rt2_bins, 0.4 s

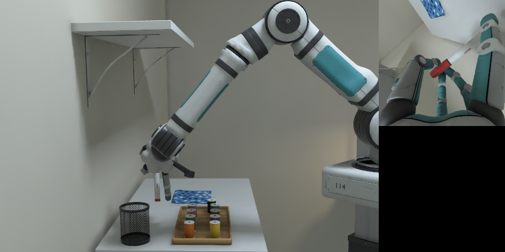R 353 -562 1130, -42 -80 -42, 87 -48 4, 16, tips 0 -19 146, 101 -33 138, 7 12 146, -8 13 145, -101 -33 139. Camera 1167 538 1410, -65 -75 -12, -75 66 -2

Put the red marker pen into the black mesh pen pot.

0 164 151 142 108 139 179 254 128 128 128 128 128 128 128 128 128 128 128 128 128 128 128
